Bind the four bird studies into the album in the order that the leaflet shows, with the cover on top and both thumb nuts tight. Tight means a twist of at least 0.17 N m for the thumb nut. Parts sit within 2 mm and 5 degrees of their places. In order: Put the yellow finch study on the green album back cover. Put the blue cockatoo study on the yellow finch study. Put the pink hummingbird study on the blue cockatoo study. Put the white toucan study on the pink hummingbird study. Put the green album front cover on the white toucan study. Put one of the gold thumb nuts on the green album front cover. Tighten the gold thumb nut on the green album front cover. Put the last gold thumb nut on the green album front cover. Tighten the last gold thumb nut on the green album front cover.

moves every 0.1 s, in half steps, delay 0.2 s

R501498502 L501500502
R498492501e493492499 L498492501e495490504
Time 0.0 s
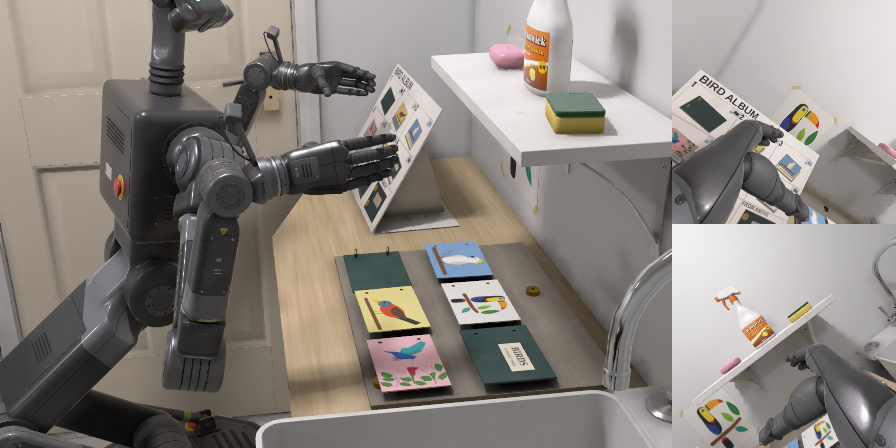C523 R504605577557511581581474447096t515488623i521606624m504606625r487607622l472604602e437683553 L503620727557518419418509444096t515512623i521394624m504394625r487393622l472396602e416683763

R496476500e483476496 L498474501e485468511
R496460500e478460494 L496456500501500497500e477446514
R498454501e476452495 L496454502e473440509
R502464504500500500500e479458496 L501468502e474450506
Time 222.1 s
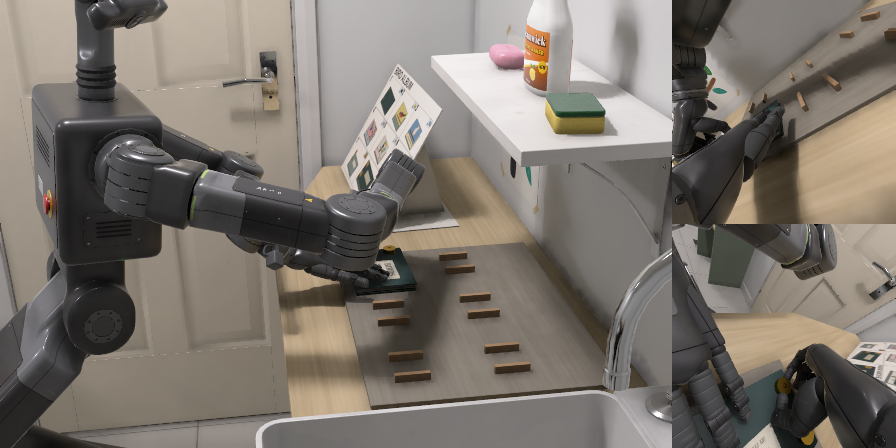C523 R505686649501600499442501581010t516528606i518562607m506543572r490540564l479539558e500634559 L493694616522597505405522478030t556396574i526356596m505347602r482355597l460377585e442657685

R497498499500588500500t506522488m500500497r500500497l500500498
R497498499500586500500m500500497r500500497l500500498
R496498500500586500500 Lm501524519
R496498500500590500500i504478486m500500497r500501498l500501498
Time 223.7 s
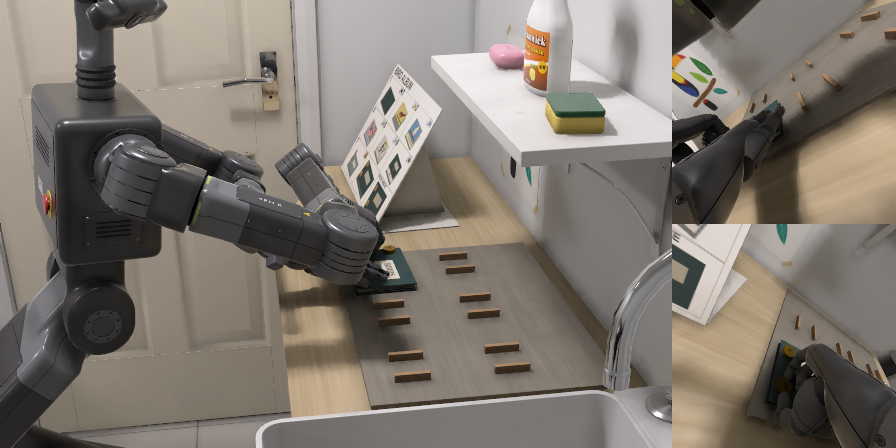C523 R504686648500600501600500494009t514530607i518563608m506545562r490542556l478542551e496645572 L493694616524597506406524478028t556396574i526356596m504350605r482355597l460377585e442657685

Lm501519514
R499500503498498501500t504514494i503486493r500501500 L494512500498500510500m501518513
R499498503498496501500t501502499i501497499r500501500 L491518499497500514500m501514510
R499498503498480501500t500499500i500501500r500499500 L489522500495502519500m501512509
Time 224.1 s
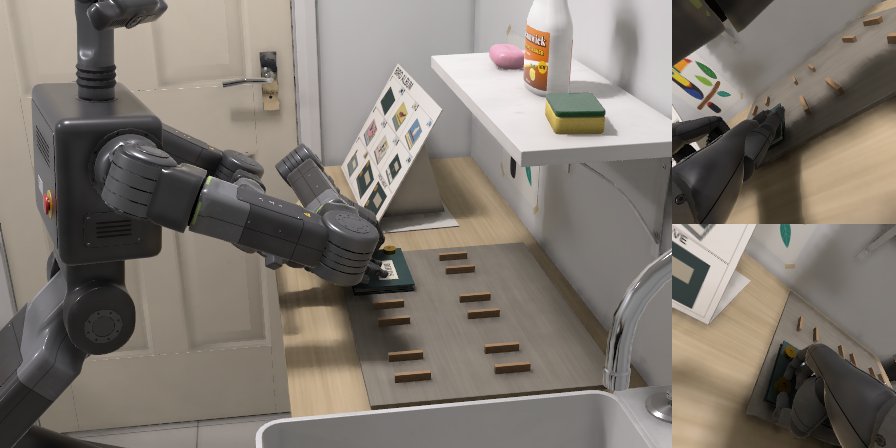C523 R504686648500600501600500496009t515530607i518563608m506545562r490542556l478542551e497645572 L493693616525597506406526478026t556396574i526356596m505354610r482355597l460377585e442656685

R500498504498446501500t499498500r500499500 L489526500494502522500m501514511
R502496504498414501500t499497500i499502500 L490528502496502521500m501514512
R502496504500392500500t500497499i500502499e505462407 L492530501496500521500m502515514
R502496504502386499500t500495500i499505499m500499503r500499502l500499502 L494528502m502516515
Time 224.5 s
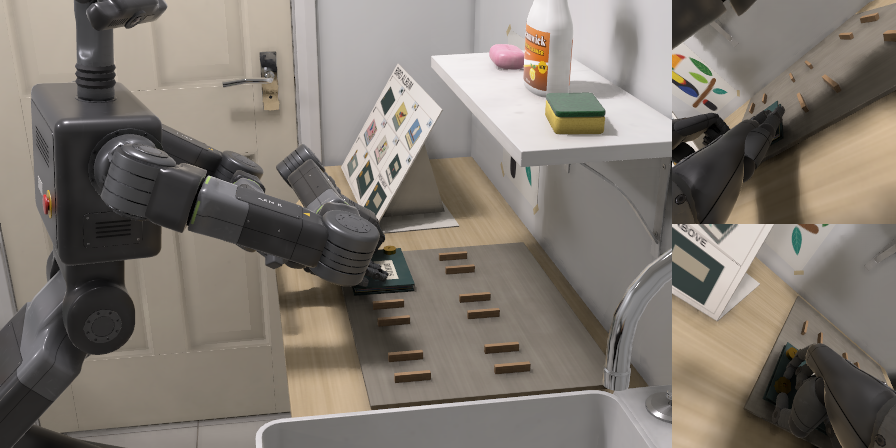C523 R504686648500600500599500512012t515528607i518565609m506545562r490542556l478542551e497644568 L492694615521598504405522478029t556396574i526356596m504348603r482355597l460377585e442657685

R502498504502388499500t501497499m500498507r500499503l500499503 Lm502517517
R503498503503394501500m500498508r500499507l501498506e501454445 L497524503497502519500i501502502m502519519
R503498503503402501500t502500500i500501500m500499507l500499504 Li501503503r501503503
R503496503503412501500i500499500m500500505 Li501503504
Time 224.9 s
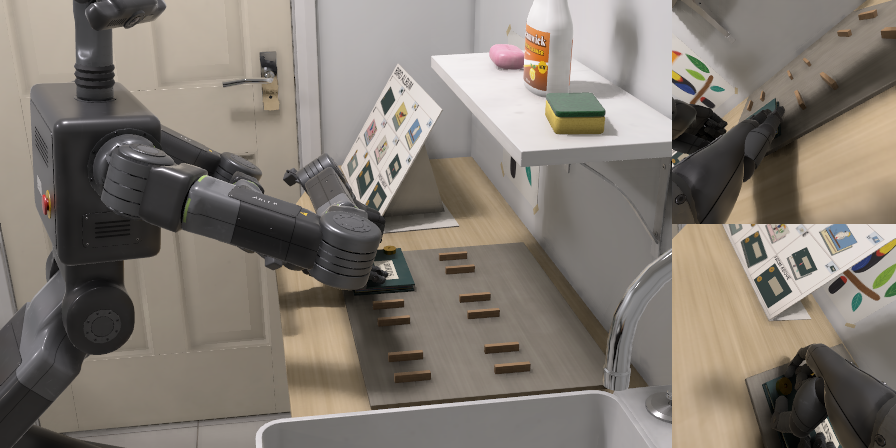C523 R504686649501600498564501577018t515524607i517570608m506544565r490541558l478541552e497637552 L491695615520598504405520478032t556396574i526355595m504344598r482353595l460377585e441658685

R502498504501416502500i500499500r500500502l500500502 Lm503519519
R502498504501418502500r500500502 Li501503504m503520519r501504504
R502498504501416502500m500500501r500500502 Li501504504
R502500504500414500500r500500502l500500501 Lm503521520r501503504
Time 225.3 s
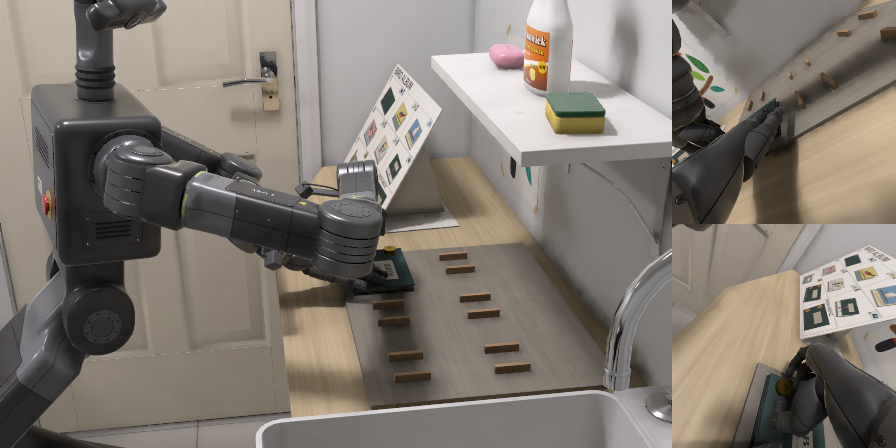C523 R504685649501600499505501600018t517524607i517570608m506543573r490540564l478540557e498630548 L491695615520598504405520478032t556396574i526355595m503344598r482353595l460377585e441658685

R500502504502402499500 Li501504505m503522520
R497502503500392500500l500500501 Lm503523521
R497502503500392500500l501499501 Li501504505r501504505
R499502503500404500500 Lm503524521
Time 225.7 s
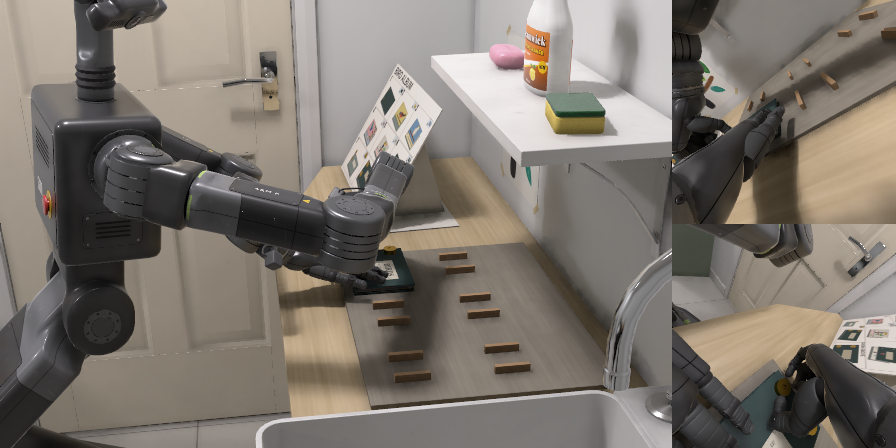C523 R504685649501600499454501589018t517524607i517570608m506543574r490540566l478540558e500633557 L492695615520598504405520478031t556396574i527356595m504344599r482354595l460377585e441658685

R498502501500438500500 Lr500505505
R500500500500474500500 Li500504504m503524521
Li500503503m503525521r500504505
Li500503503r500504505
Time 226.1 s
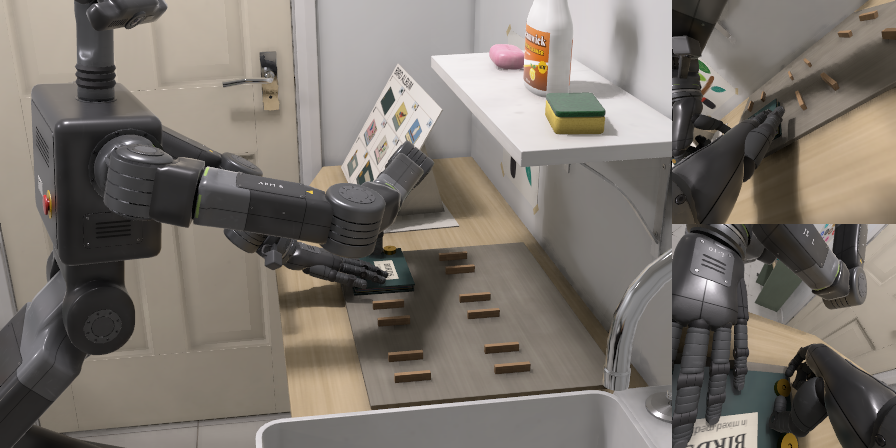C523 R504686650500600501408500539018t517524607i517570608m506543574r490540566l479539559e500634573 L492695615520598504405521478031t556396574i527356596m504345600r483354597l460377585e442658685

Lm503525521
Lm503526521r500504504
hold
R502500499 Lm503526521
Li500503503
Lm503526521
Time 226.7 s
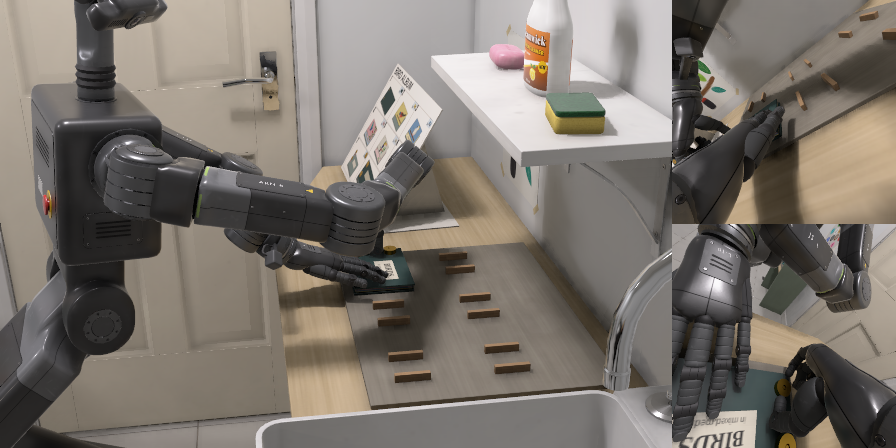C523 R504686650500600501406500534018t517524607i517570608m506543574r490540566l479539559e500634574 L492694615521598504405521478030t556396574i527357597m504346601r483355598l460377585e442658685

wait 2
Rt501505500i501495500 Li499503503
Lm503527522
Rt500505500i500495500 Lr499503504
R500500500500502500500t499498500i500495500 Li499503504
R500500500498508501500i500495500 Lr499503503
R500500500498516501500i501495500 Lr500504504
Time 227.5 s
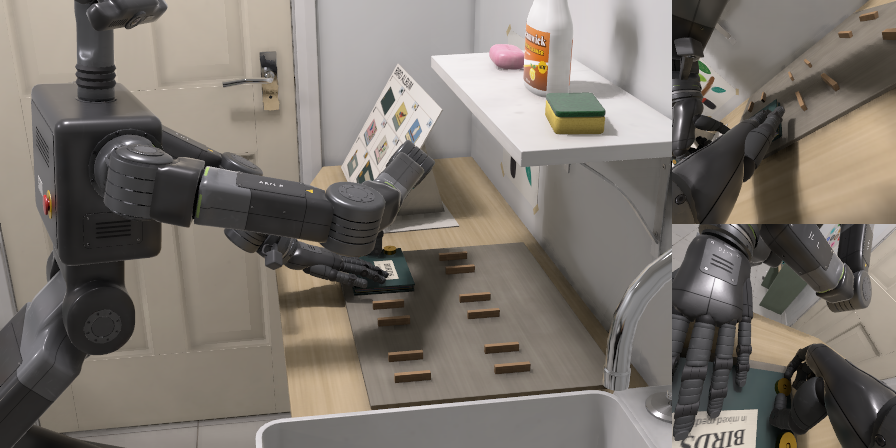C523 R504686649500600501406500534012t518527607i518565608m506543574r490540566l479539559e500634574 L492694615521598504405521478030t556396574i527357597m504346601r482355598l460377585e442658685

R501500502500522500500t501504498i501496498r500500499 Li500502503
R503500501502528499500t501512495i502490494m500500497r500500497l500500498 Lr500503503
R503500501500530500500t502518492i503485490e500496470 Li500502502
R501498502500530500500t502514494i503486492m500500497r500500497l501500497
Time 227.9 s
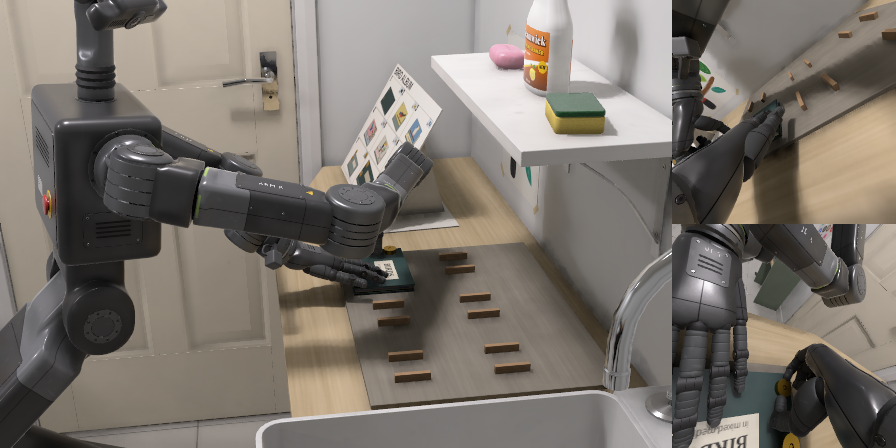C523 R504686650500600500410500543012t517525607i518561608m506543574r490540566l479539559e500634572 L492694615521598504405521478030t556396574i527357597m504346601r482355598l460377585e442658685

R501498502500530500500t503516493i503484490m500500497r500500497
R501500502500528500500t504518491i503482488m500500497l501501498
R498500501500522500500t504520489i501480486m500500497r500500497l500500498
R499500503500514500500t506521489i502479486m500500497r500500497l500500498
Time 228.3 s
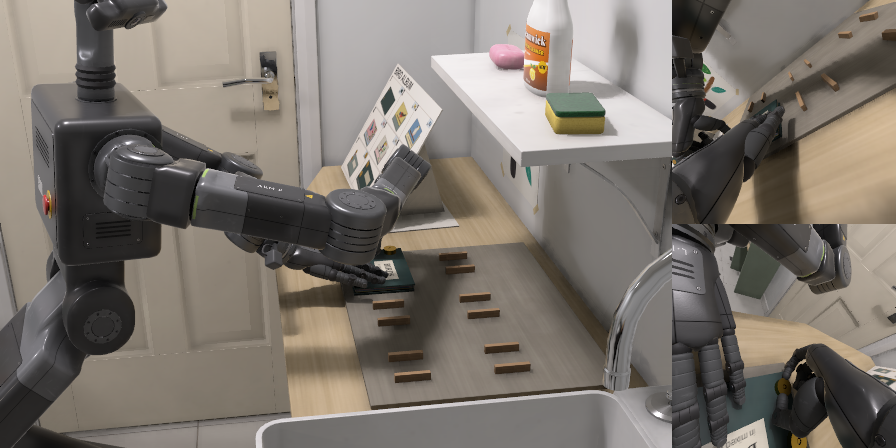C523 R504686650501600500421500561010t516528607i521562608m506543570r490540562l479539556e500634566 L492694615521598504405521478029t556396574i527357598m504346601r482356598l460377585e442658685

R500500504500512500500m500500497l500500498 Li500501500
R500500504500510500500m500500497r500501497l500501498 Li500501500m504527522r500502502
R499500503501510502500 Li500501499
R499500503501510502500t507521488m500501498l500501498 Li500501499
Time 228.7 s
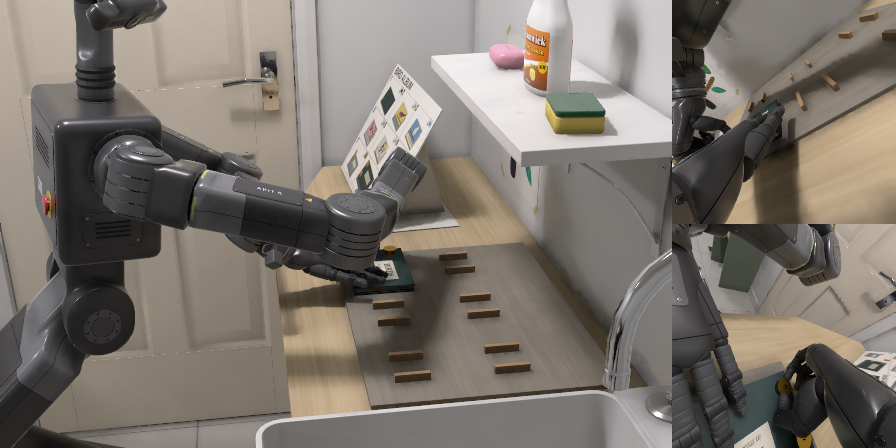C523 R504686649501600500428501570009t514528607i518562608m506543566r491540559l479539554e500634563 L492694615521598504405521478029t556396574i526358598m504346601r482356598l460377585e442658685

R499500503500518500500r499501499 Li501500498
R499500503500524500500 Li501499497
R498500501500526500500 Li501498496
R498500501500522500500m500501499r500501499l500501499 Li501497495
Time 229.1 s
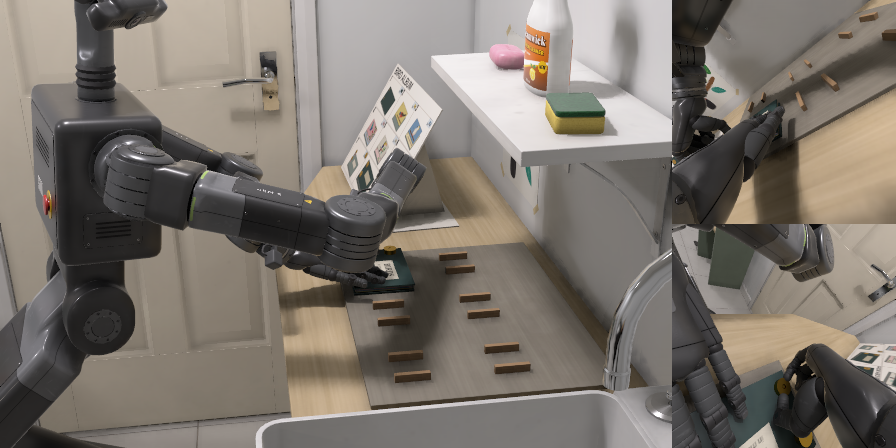C523 R504686650500600500435500576009t514529607i518562608m506544564r491541557l479541552e500634561 L492694615521598504405521478029t556396574i527357598m504346601r482356598l460377585e442658685

R498500501500514500500 Li501497494m504528522
Li501496493
Li501496492
Li500497494m504529523r500502503
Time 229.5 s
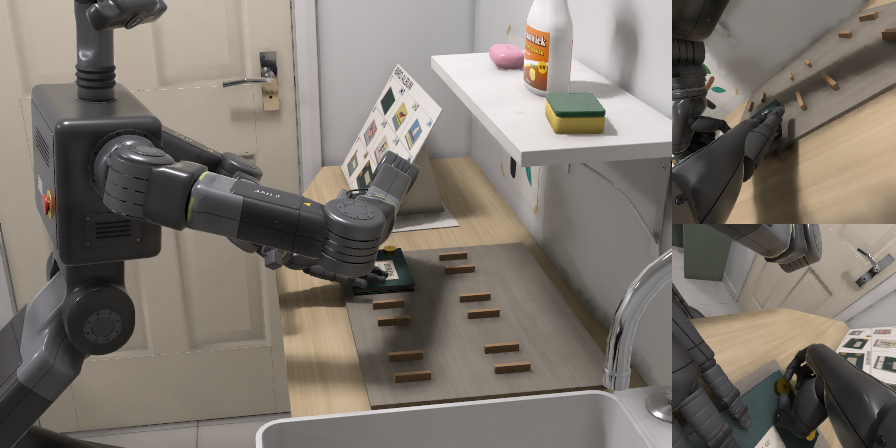C523 R505686650501600500446500584009t513529607i518562608m506545563r490542556l478542551e499634557 L492694615521598504405521478030t556396574i527356596m504346601r482355597l460377585e442658685

Li500499499
Rt504511494i502489494
Rt500499500i500499500 Lm504530523r500502502
Ri500501500 Lr500503503
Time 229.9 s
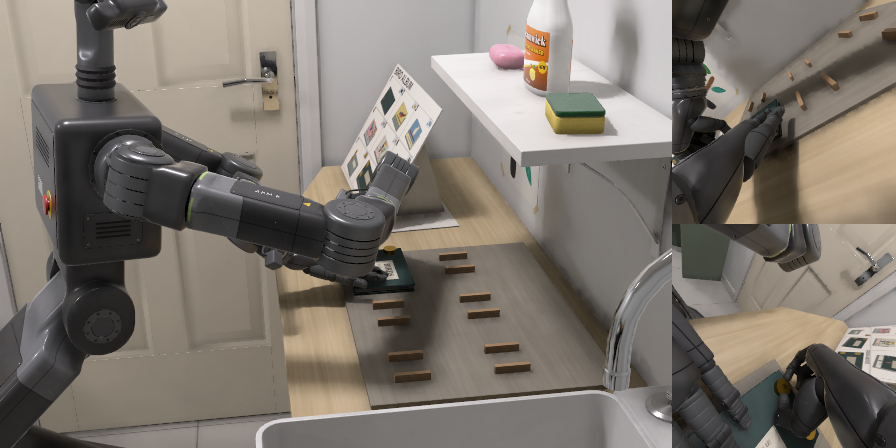C523 R505686650501600500446500584010t513529607i518562608m506545563r490542556l478542551e499634557 L492694615521598504405521478031t556396574i527354594m504346601r482355597l460377585e442658685

Rt500498500i500502500 Li500501501
R499502503t500498500i500502500
Rt500497500i499503500
Rt502494499i499506499m500499504r500500503l500499503 Li500502502
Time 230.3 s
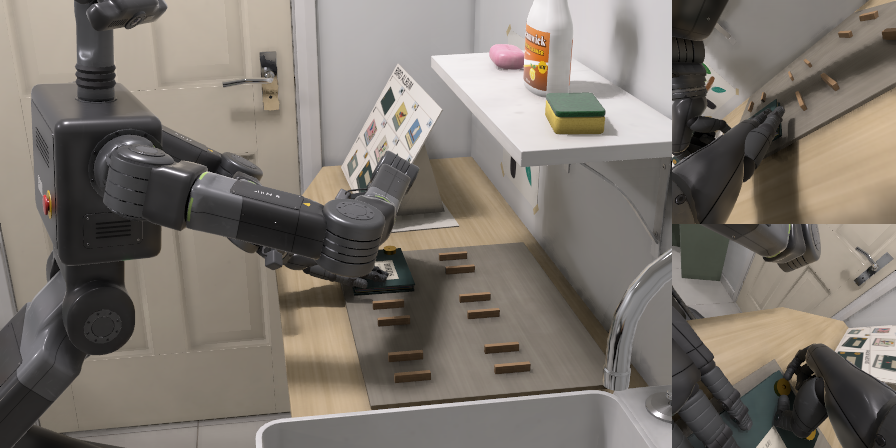C523 R504686650501600500447500585012t512527608i518563608m506545563r490542556l478542551e499634557 L492694615521598504405521478031t556396574i527354595m504346601r482355597l460377585e442658685

Rt503495499m500498507r500499504
Rt504498499i500504500m500498507r500498508l501498506 Lr500502502
Rt503502499m500500507l500499503
Rm500500505
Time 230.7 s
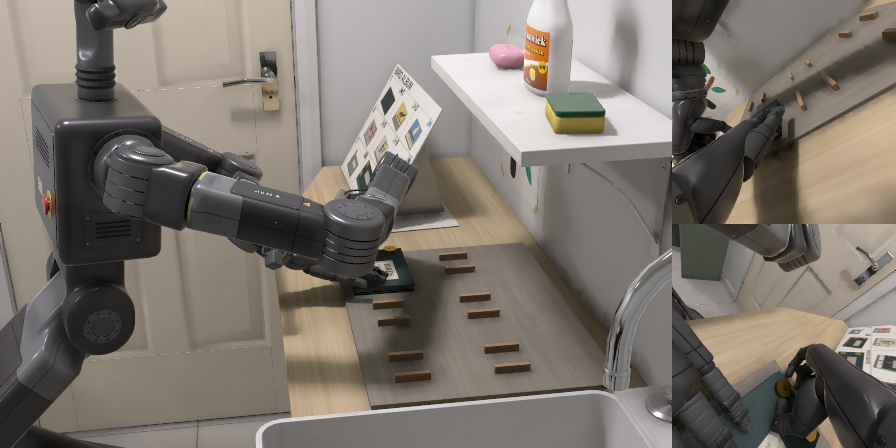C523 R504686650501600500447500585020t515521607i517569607m506544568r490541559l478541553e499634557 L492694615521598504405521478030t556396574i527356596m505346601r483355598l460377585e442658685

Rr500500502l500500502 Li499501501
Rr500500502
Rm500500501
Rl500500502
Lr499502503
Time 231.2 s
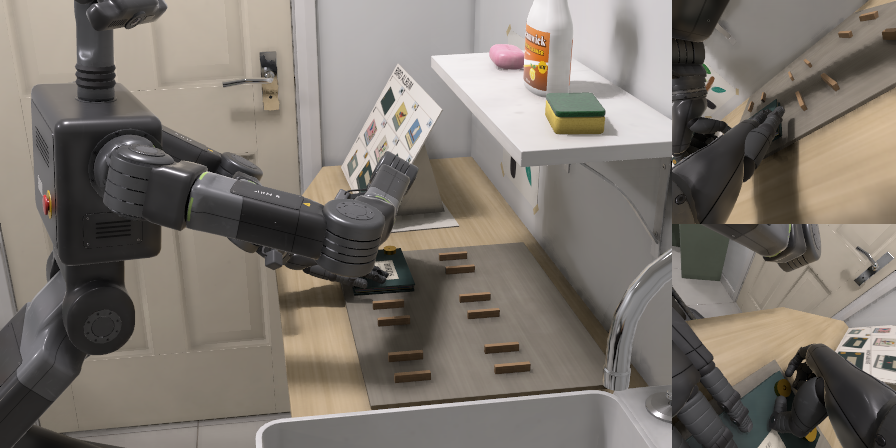C523 R504686650501600500447500585018t517524606i517570608m506543574r490540565l478540558e499634557 L492694615521598504405521478030t556396574i527356596m505346601r483355597l460377585e442658685

hold
Rt499497501i499503500
Rt499496501i499504500l501499501
Lr500503503
hold
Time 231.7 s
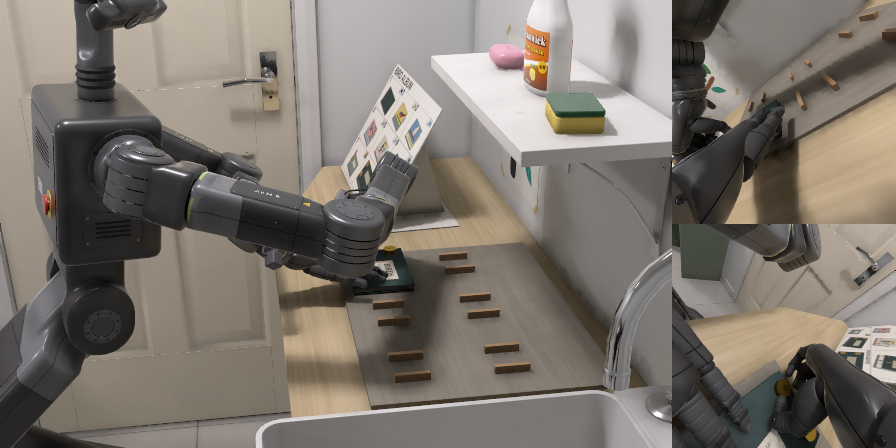C523 R504686650501600500447500585018t517523606i517571608m506543574r490540566l478540559e499634557 L492694615521598504405521478030t556396574i527356596m505346601r482355598l460377585e442658685

Li500501501
Lr499502501
Li500501502r499502502
R500496500 L494526502m503530523
R500492500 L494522502
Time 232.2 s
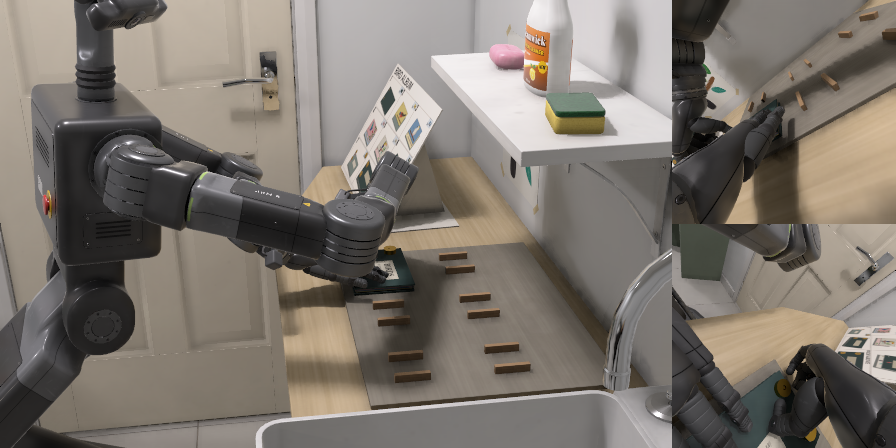C523 R504686650501600500447500585023t516520607i516574608m506543574r490540566l479539560e499634557 L492694615521598504405521478030t556396574i527357597m505346601r482355598l460377585e442658685

R501482502e502484499 L497514503497502519500i500501501r500502502
R501470502 L500506504496502517500i500502502
R500454500 L502494504496500512500
R498446501 L501482502i500499499m503526519r500499499
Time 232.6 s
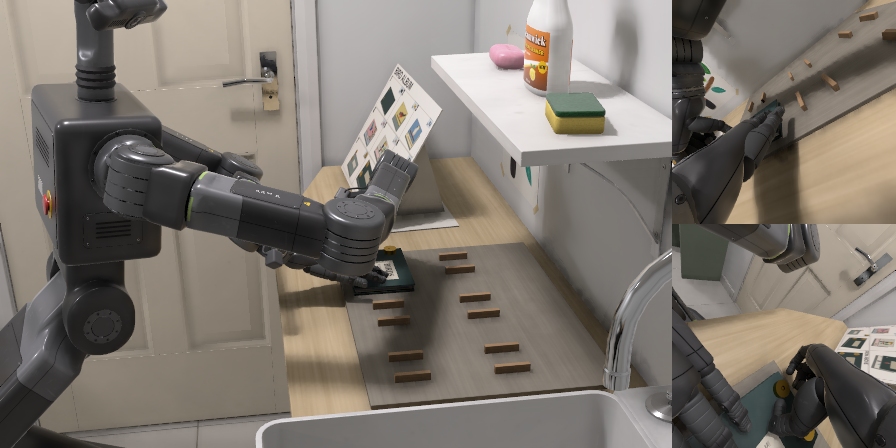C523 R504684650501600500447500585023t516520607i516574608m506543574r490540566l479539560e499633557 L492694615520598504405521478029t556396574i527357598m505347602r482356598l460377585e442657685

R498440501 L496472500498500510500m502525517r500498498
R497438499 L485464500m501521514e510484502
R501440491502504499500 L464462502498502505500i500500499
R507444480505508496500 L446460505m499506504
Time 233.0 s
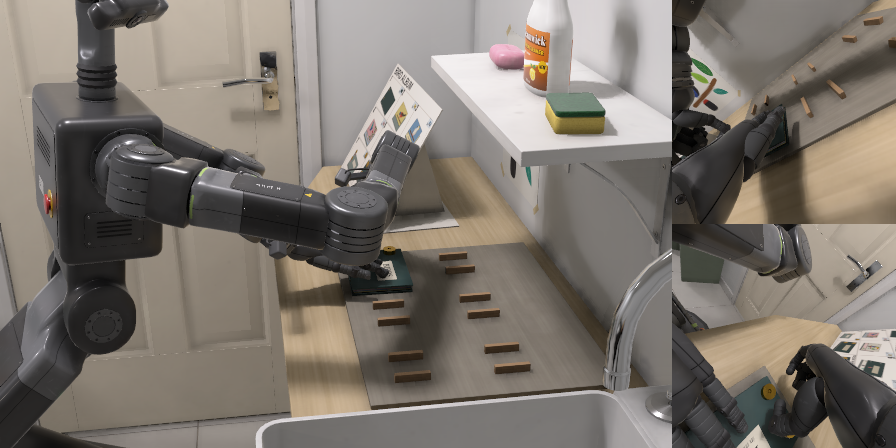C523 R505676650501600500447500585023t516520607i516574608m506543574r490540566l479539560e500629557 L493690616520598504405520477023t556396574i527357598m507358613r482357599l460377585e443656685

R515452457512516493500e488480434 L425464507m498486491
R524460434519522488500e474484400 L412468506m497479486
R533468413524530484500 L405472505m498479484e519464505
R538472404527532482500 L406472504e552390505
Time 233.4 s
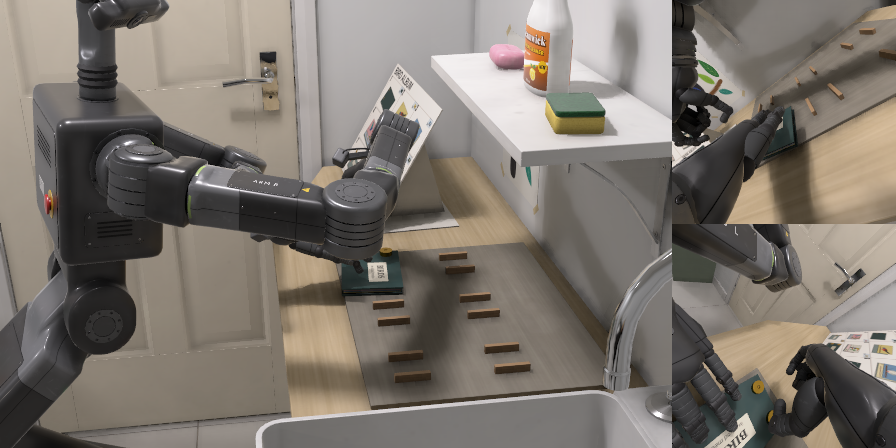C523 R506663646503600504452498587023t516520607i516574608m506543574r490540566l479539560e500624550 L484682616518598503404518478017t556396574i527357597m507372622r482355597l460377585e443654687

R539476401528534484500 L419476508m500492492e558360498
R539476406527534482500 L435482510m500494494e540382486
R532478420522530485500 L456488508e522428485
R523482436519524488500 L474492506e511464489
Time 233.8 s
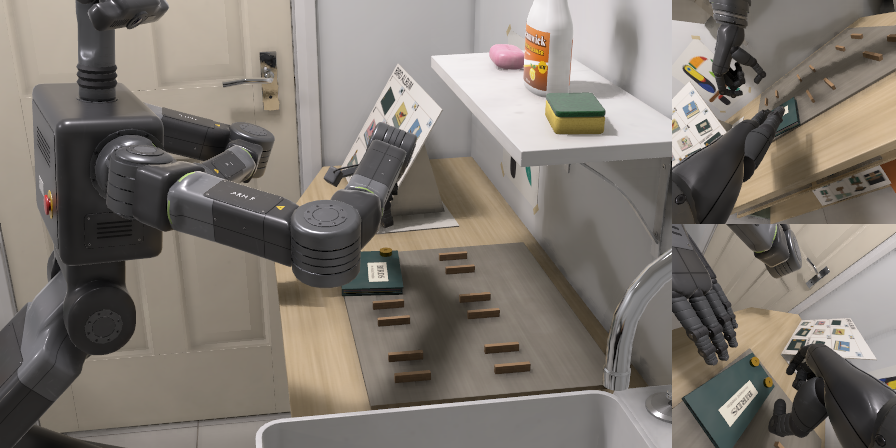C523 R514658630516597518468488594023t516520607i516574608m506543574r490540566l479539560e489622525 L467678617518598503404518478027t556396574i527357597m505351607r482355597l460377585e450639687

R514488462512514493500 Le504486494
R509494479505508496500 L496498502
hold
R500500500500500500500
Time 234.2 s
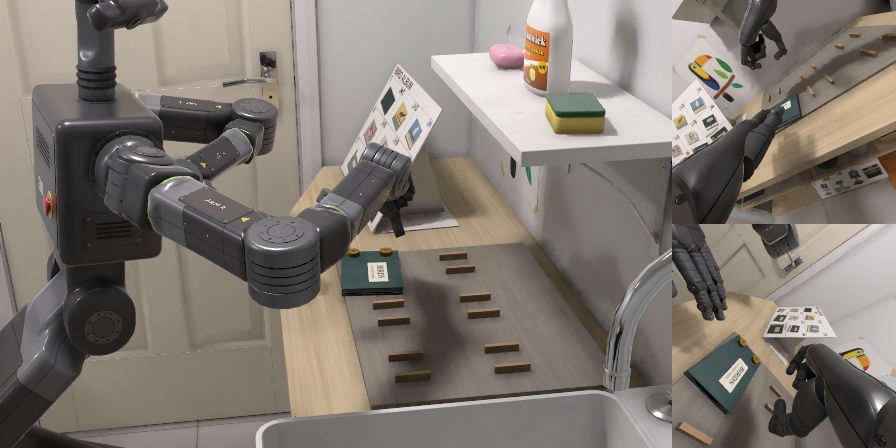C523 R521654614530591529485475596023t516520607i516574608m506543574r490540566l479539560e476620510 L460676618517598503404518478030t556396574i527357597m505346602r482355597l460377585e453629686

hold
hold
hold
hold
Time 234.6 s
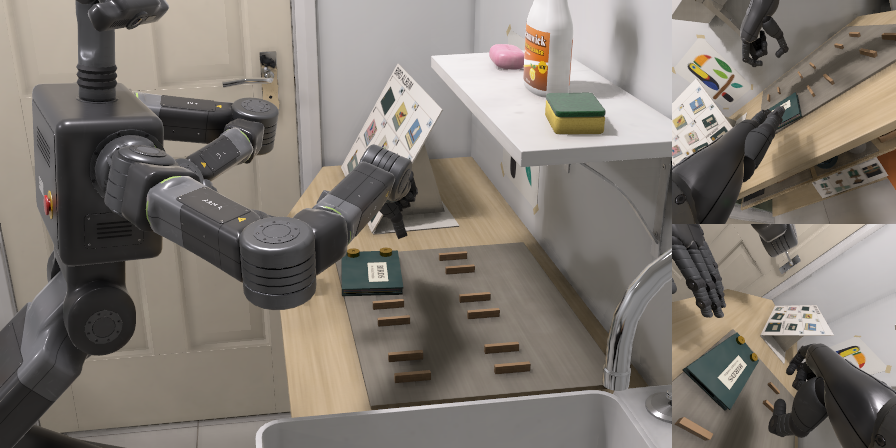C523 R521654613531591529486474596023t516520607i516574608m506543574r490540566l479539560e476620509 L460676618517598503404517478030t556396574i527357597m505346602r482355597l460377585e453629685

R496498502
R494496502 L496498502
R494496502
hold
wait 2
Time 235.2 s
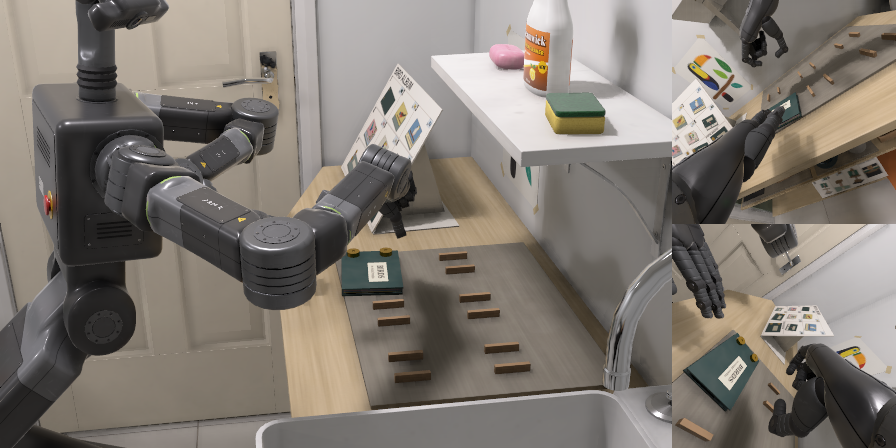C523 R521653613531591529486474596023t516520607i516574608m506543574r490540566l479539560e476620509 L460676618517599503404517478030t556396574i527357597m505346602r482355597l460377585e453629685

hold
hold
hold
hold
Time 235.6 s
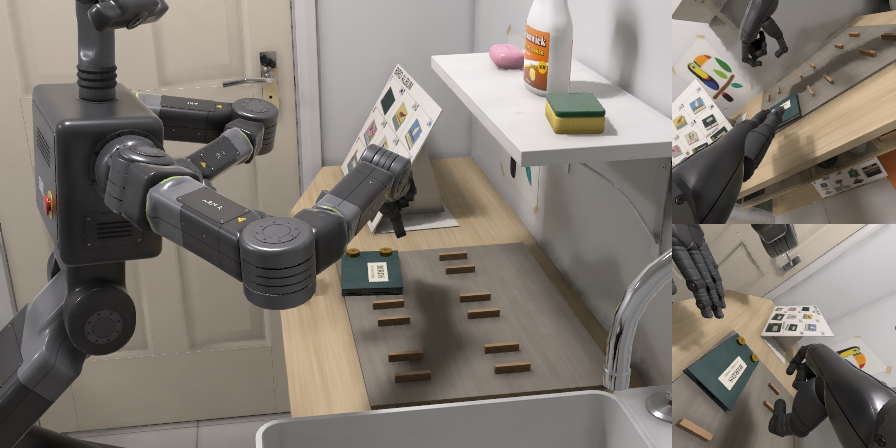C523 R521653613531591529486474596023t516520607i516574608m506543574r490540566l479539560e476620509 L460676618517599503404517478030t556396574i527357597m505346602r482355597l460377585e453629685

hold
hold
hold
hold
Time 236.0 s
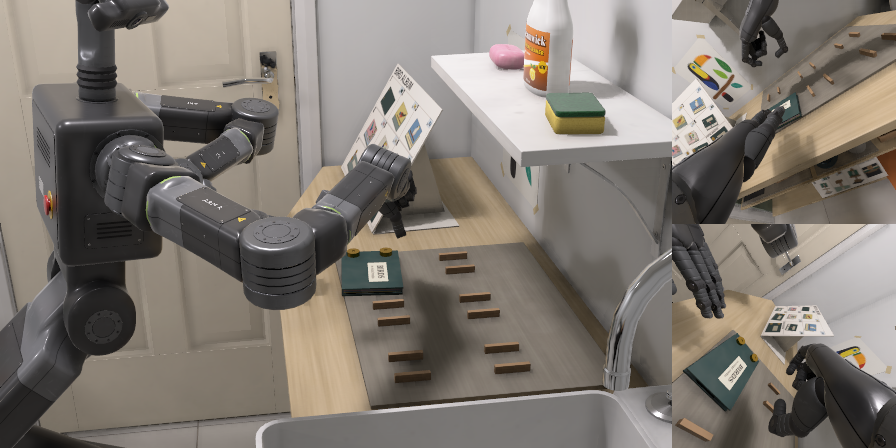C523 R521653613531591529486474596023t516520607i516574608m506543574r490540566l479539560e476620509 L460676618517599503404517478030t556396574i527357597m505346602r482355597l460377585e453629685

done
